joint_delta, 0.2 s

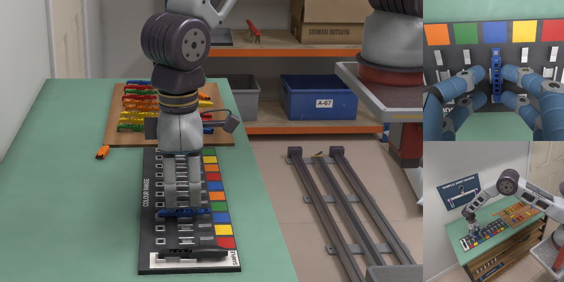R joints -41 53 81 2 47 -50, 759 430 45, -4 0 -100, 1 100 0, 17, tips 18 -17 146, 18 16 146, -18 17 147, -18 -17 147. Torso joints 434. Base. Camera 798 1325 511, -8 -92 -38, -100 8 2

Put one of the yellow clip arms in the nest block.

R527466540499495473501t500501500i500500500m500500500r500500500 B500500500
